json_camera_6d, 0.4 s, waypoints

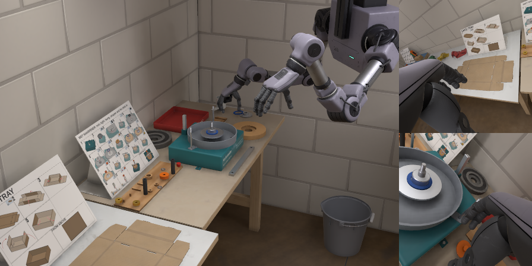R 154 -118 2646, 13 91 39, -99 11 8, 62, tips 15 8 125, 24 85 126, 5 85 125, -11 40 66, -27 38 60. L 240 -81 1738, 1 90 43, 96 -14 26, 96, tips 15 12 123, 26 -105 124, 5 -106 125, -16 -106 122, -40 -102 103. Base. Camera 1202, -1 -90 -43
{"right": {"position": [0.154, -0.118, 2.646], "rotation": [-0.028, 0.398, -0.917, -0.991, 0.112, 0.078], "gripper": 0.062, "thumb": [0.015, 0.008, 0.125], "index": [0.024, 0.085, 0.126], "middle": [0.005, 0.085, 0.125], "ring": [-0.011, 0.040, 0.066], "little": [-0.027, 0.038, 0.060]}, "left": {"position": [0.240, -0.081, 1.738], "rotation": [-0.293, -0.408, 0.864, 0.956, -0.136, 0.260], "gripper": 0.096, "thumb": [0.015, 0.012, 0.123], "index": [0.026, -0.105, 0.124], "middle": [0.005, -0.106, 0.125], "ring": [-0.016, -0.106, 0.122], "little": [-0.040, -0.102, 0.103]}, "base": [0.000, 0.000, 0.000]}

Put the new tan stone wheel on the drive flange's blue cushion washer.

{"right": {"position": [0.193, -0.068, 2.799], "rotation": [-0.401, 0.395, -0.826, -0.899, 0.000, 0.437], "gripper": 0.062, "thumb": [0.015, 0.008, 0.125], "index": [0.024, 0.085, 0.126], "middle": [0.005, 0.085, 0.125], "ring": [-0.011, 0.040, 0.065], "little": [-0.027, 0.038, 0.060]}, "left": {"position": [0.240, -0.081, 1.738], "rotation": [-0.294, -0.407, 0.865, 0.956, -0.136, 0.261], "gripper": 0.096, "thumb": [0.015, 0.012, 0.123], "index": [0.026, -0.105, 0.124], "middle": [0.005, -0.106, 0.125], "ring": [-0.016, -0.106, 0.122], "little": [-0.040, -0.102, 0.103]}, "base": [0.000, 0.000, 0.000]}
